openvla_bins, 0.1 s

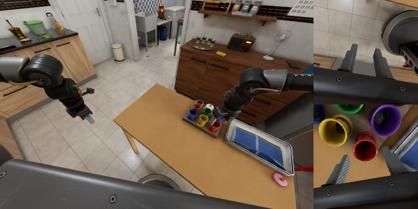R 352 100 601, 0 65 76, 99 -11 9, 66. L -350 78 547, 0 65 76, 78 47 -41, 34. Base. Camera 633, 0 -65 -76

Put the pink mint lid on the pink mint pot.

128 128 128 128 128 128 153 128 128 128 128 128 128 78 128 128 128
